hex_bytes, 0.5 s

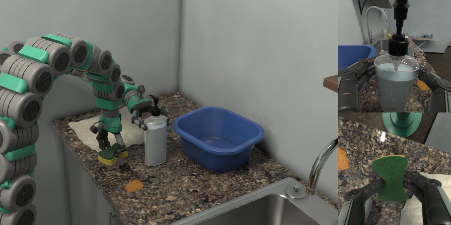R -180 851 1309, 0 100 1, -77 0 64, 26, tips 0 -23 145, 12 20 146, -12 19 146. L -25 747 1331, 56 18 -81, -82 1 -57, 74, tips 0 49 146, 12 -42 146, -12 -42 146. Camera 1817, 1 47 88, 100 -3 0

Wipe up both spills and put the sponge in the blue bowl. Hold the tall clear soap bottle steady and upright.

9A33847FF800800800EA7800800800800800800800800800800800800800800800886800800800800800800800800800
